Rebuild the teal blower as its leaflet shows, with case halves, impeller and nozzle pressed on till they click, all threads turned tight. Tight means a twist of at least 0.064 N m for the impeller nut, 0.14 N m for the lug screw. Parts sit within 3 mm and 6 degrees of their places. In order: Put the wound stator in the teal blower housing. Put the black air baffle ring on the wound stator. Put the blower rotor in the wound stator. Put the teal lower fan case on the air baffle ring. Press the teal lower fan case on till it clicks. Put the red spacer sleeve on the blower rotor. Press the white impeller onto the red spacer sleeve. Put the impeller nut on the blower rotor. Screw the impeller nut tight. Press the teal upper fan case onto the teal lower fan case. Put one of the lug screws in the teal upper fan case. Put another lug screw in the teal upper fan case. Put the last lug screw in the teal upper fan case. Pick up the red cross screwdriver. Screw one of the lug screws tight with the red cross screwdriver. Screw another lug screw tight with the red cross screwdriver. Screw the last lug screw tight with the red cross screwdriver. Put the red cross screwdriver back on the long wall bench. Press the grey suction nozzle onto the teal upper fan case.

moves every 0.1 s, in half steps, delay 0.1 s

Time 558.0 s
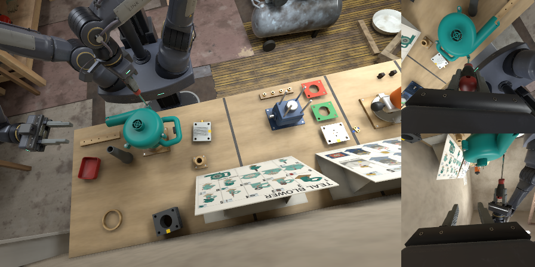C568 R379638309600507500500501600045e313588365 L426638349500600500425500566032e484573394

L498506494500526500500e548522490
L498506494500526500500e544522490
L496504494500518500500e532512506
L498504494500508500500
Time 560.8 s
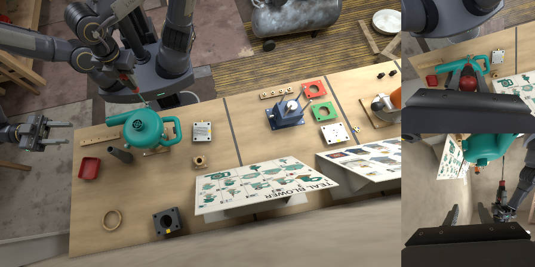C568 R379638309600507500500501600045e313588365 L426636350500600500600500494032e483573396

L498502492500384500500
L498502492500382500500
L496502494500384500500
L498500494500382500500
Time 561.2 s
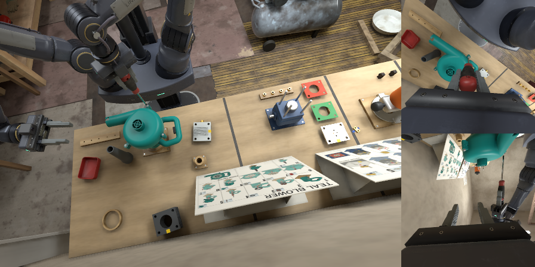C568 R379638309600507500500501600045e313588365 L426637350500600500569500572032e481572397

L500500494500382500500
L500500496500386500500
L500502496500382500500
L500502496500390500500
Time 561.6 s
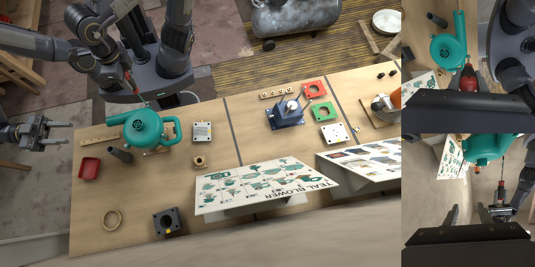C568 R379638309600507500500501600045e313588365 L426636349500600500489500599032e480572398

L500502496500420500500
L498502496500458500500
L498502496500474500500e502494548
L498510496500486500500
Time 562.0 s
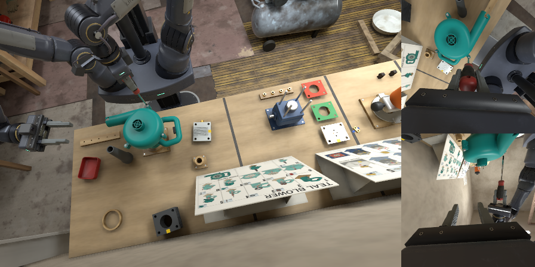C568 R379638309600507500500501600045e313588365 L426637349500600500441500581032e480571399

L496516498
L498514496500498500500
hold
L498506496500500500500
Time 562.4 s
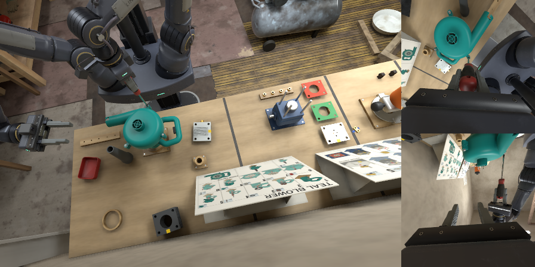C568 R379638309600507500500501600045e313588365 L426638349500600500437500578032e477571401

hold
hold
L496506496500548500500
L496506496500594500500
L494506496500614500500
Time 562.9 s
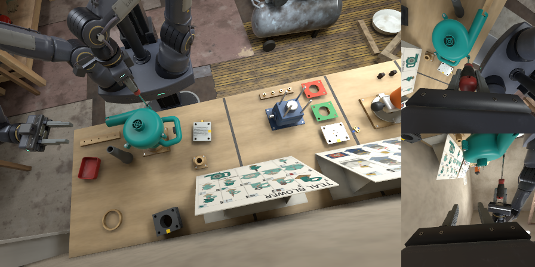C568 R379638309600507500500501600045e313588365 L426638349500600500457500590032e477571400

L494506498500616500500
L496506498498614500500
L496506498498612500500
L496506498500614500500
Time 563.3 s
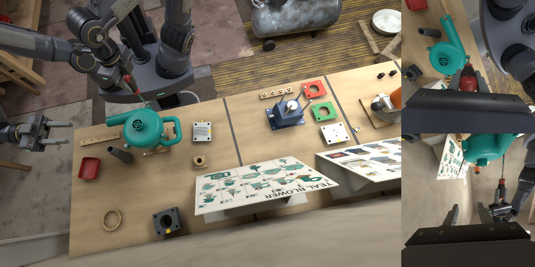C568 R379638309600507500500501600045e313588365 L426639350500600500539500592032e478571399

L496506498500614500500
L498506498500614500500
L498506498498614500500
L498506498498616500500
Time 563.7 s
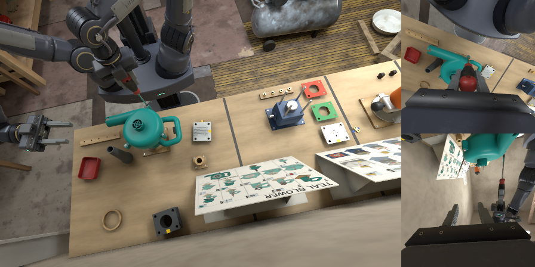C568 R379638309600507500500501600045e313588365 L426639350500600500594500533032e479571399

L498506498500616500500
L498506498500616500500
L500506498500616500500
L500506496500614500500
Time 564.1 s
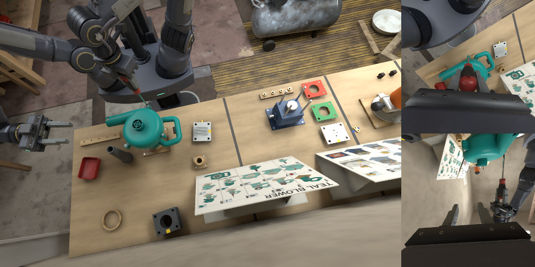C568 R379638309600507500500501600045e313588365 L426639351500600500587500451032e480572398

L500506496500616500500
L500506496500616500500
L500506496500616500500
L500506496500612500500
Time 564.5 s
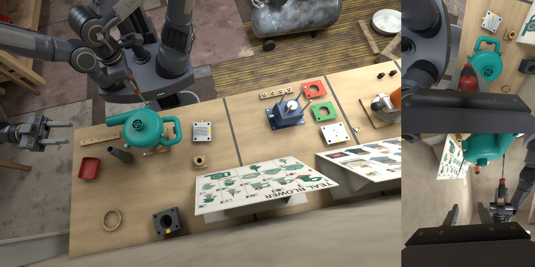C568 R379638309600507500500501600045e313588365 L427639351500600500520500402032e481572398

L498506494500614500500
L498506494500616500500
L498506494500616500500
L498506494500616500500
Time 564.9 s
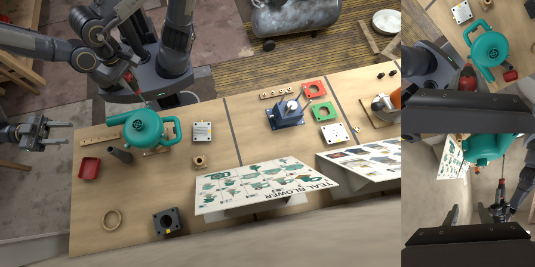C568 R379638309600507500500501600045e313588365 L427639350500600500440500420032e483573397

L498506494500614500500e510496538
L496506494500612500500
L496506494500612500500
L496506494500616500500
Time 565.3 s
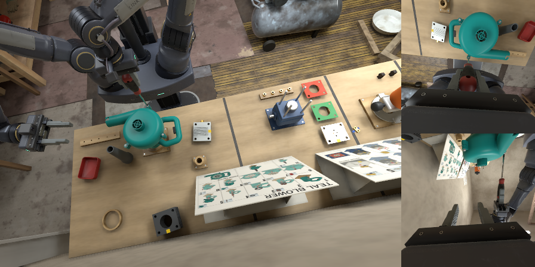C568 R379638309600507500500501600045e313588365 L427639350500600500400500491032e483573396

L496506494500612500500
L496506494500582500500
L496506494500548500500
L496506496500532500500
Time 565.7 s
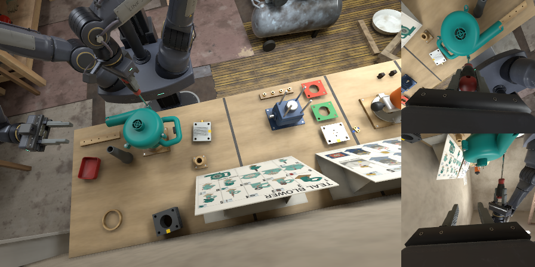C568 R379638309600507500500501600045e313588365 L426639349500600500417500555032e484573394

L496506496500530500500e518502528
L496506496500532500500e536514506
L496506496500530500500e548522488
L498506494500530500500e550526480
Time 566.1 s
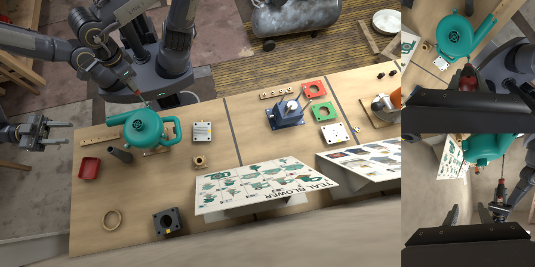C568 R379638309600507500500501600045e313588365 L426639349500600500431500573032e487576390

L498506494500526500500e542522488
L498504494500516500500
hold
hold
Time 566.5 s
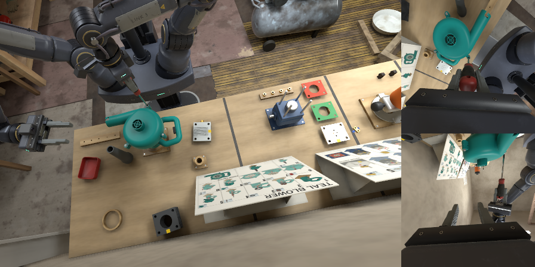C568 R379638309600507500500501600045e313588365 L426639349500600500443500582032e494582380

L498494494500498500500e512492536
L498486494500488500500e514494532
L498488496500448500500e508484548
L498496496500408500500e498470570
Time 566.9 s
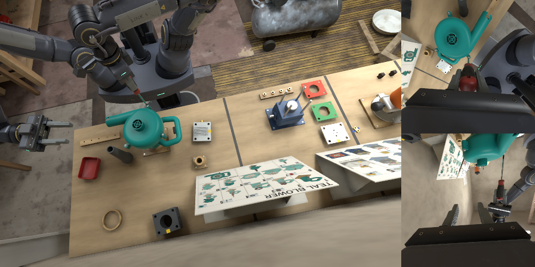C568 R379638309600507500500501600045e313588365 L426637349500600500436500577032e494583379

L498500496500388500500
L498500498500382500500
L498500498500384502500
L498500498500382502500
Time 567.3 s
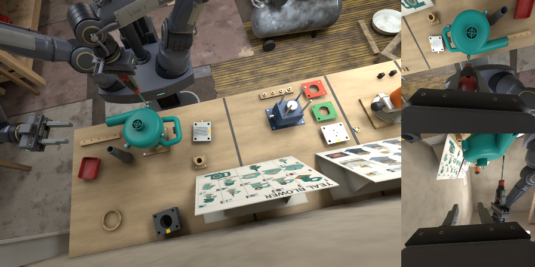C568 R379638309600507500500501600045e313588365 L427637350500600500400500504032e491579385

L498500498500384500500
L498500498500382498500
L496500498500382500500
L496500498500382500500
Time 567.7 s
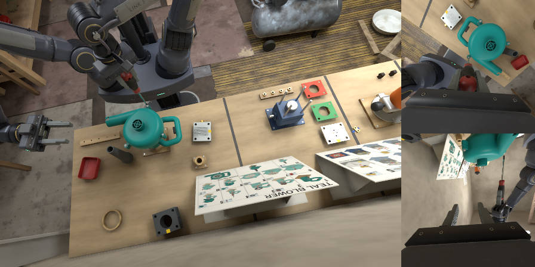C568 R379638309600507500500501600045e313588365 L427637350500600500433500426032e488576390

L496500498500382500500
L496500498500384500500
L494502498500384500500
L494502496500384500500
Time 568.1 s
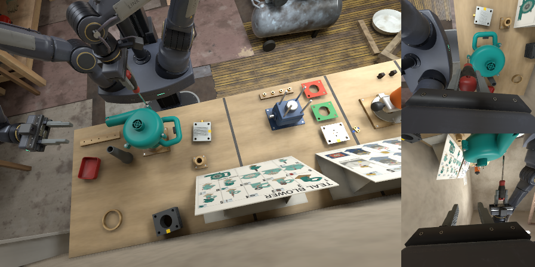C568 R379638309600507500500501600045e313588365 L426637351500600499515499401032e486574394

L494500496500384500500
L494500496500382502500
L496502494500384502500
L496502494502384500500
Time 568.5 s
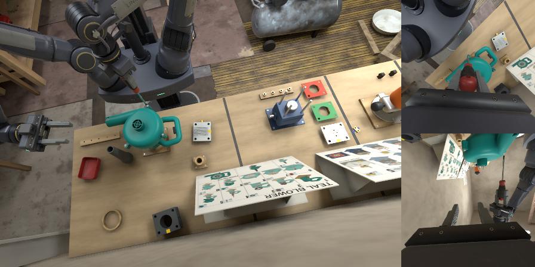C568 R379638309600507500500501600045e313588365 L426637351500600499585500448032e484573395

L496500494502382500500
L496500494500384500500
L496500494498382500500
L496500494500384500500
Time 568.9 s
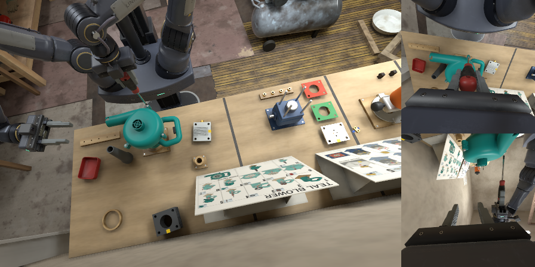C568 R379638309600507500500501600045e313588365 L426637350500600500594500534032e482573396

L498502494500384500500
L498502494500384500500
L500500494500382500500
L500500494500384500500
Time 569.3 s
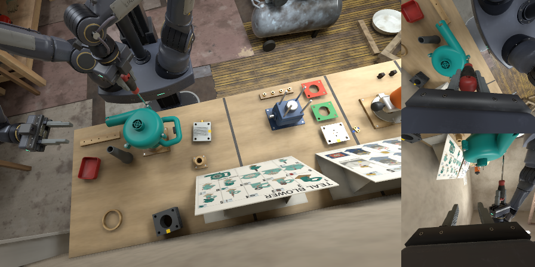C568 R379638309600507500500501600045e313588365 L425637350500600500535500594032e481572397

L500502494500382500500
L500502496500390500500
L500502496500416500500
L498502496500448500500
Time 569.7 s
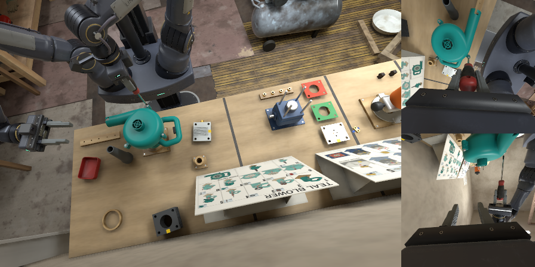C568 R379638309600507500500501600045e313588365 L426637349500600500454500589032e480571398

L498510496500476500500
L498518498
L498514496
L498506496500500500500
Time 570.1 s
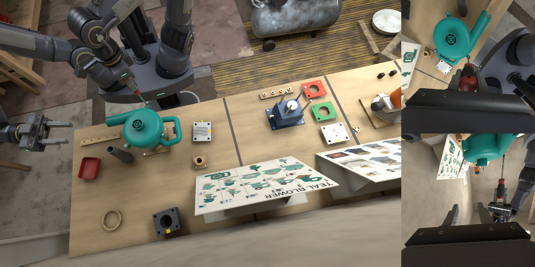C568 R379638309600507500500501600045e313588365 L426639349500600500440500580032e480571398

hold
hold
L496506496500548500500
L494506496500594500500
L494506496500612500500
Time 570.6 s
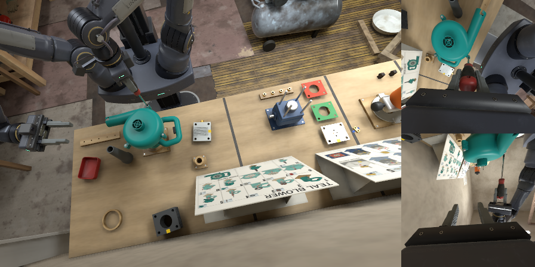C568 R379638309600507500500501600045e313588365 L426639349500600500460500592032e480571398

L496506496500616500500
L496506498500614500500
L496506498498614500500
L496506498498616500500
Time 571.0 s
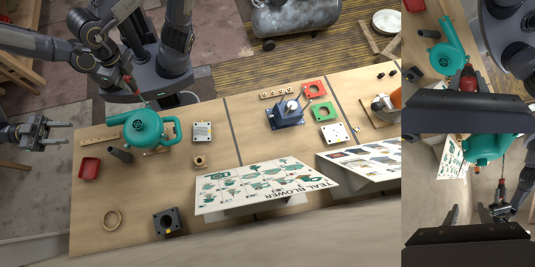C568 R379638309600507500500501600045e313588365 L425639350500600500542500591032e480572397

L496506498500616500500
L498506498500614500500
L498506498500616500500
L498506498500614502500
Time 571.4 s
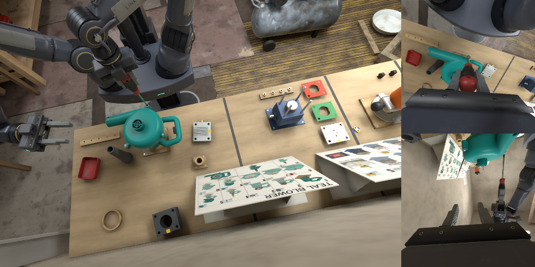C568 R379638309600507500500501600045e313588365 L426639350500600500596500528032e481572396

L498506498500612500500
L498506498500616500500
L500506496500614502500
L500506496500612502500
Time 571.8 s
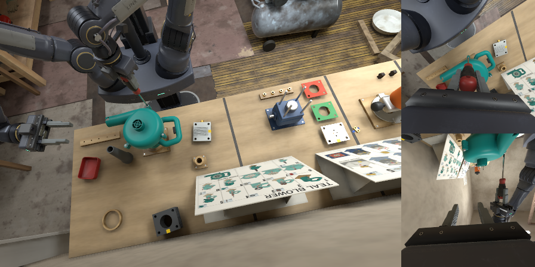C568 R379638309600507500500501600045e313588365 L426639351501600500585500447032e483573396

L498506496500616500500
L498506496500616500500
L500506496500614500500
L500506496500614502500
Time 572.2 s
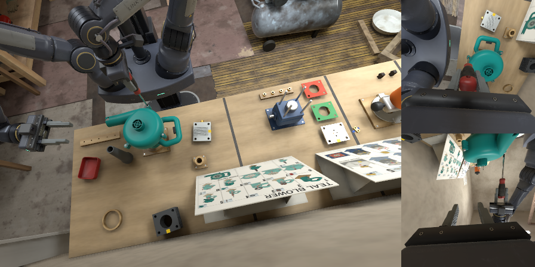C568 R379638309600507500500501600045e313588365 L426639350501600500517500401032e484573395

L500506494500616500500
L498506494500614500500
L498506494500614500500e518502530
L498506494500616500500
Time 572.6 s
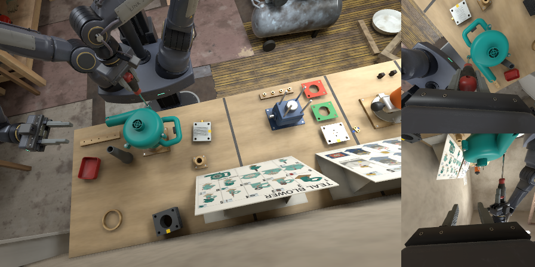C568 R379638309600507500500501600045e313588365 L427639350500600500438500422032e485574394

L498506492500618500500
L496504492500616500500
L496504494500616500500
L496504494500616500500
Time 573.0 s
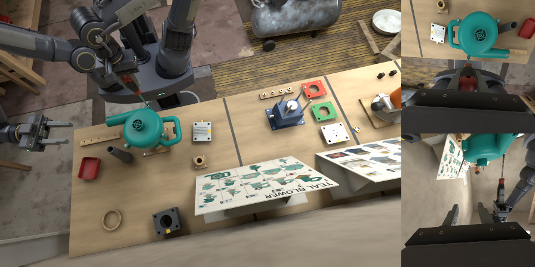C568 R379638309600507500500501600045e313588365 L427639350500600500400500496032e488576390

L494504494500610500500
L494504494500592500500
L496504494500572500500
L496506494500560500500e526506512
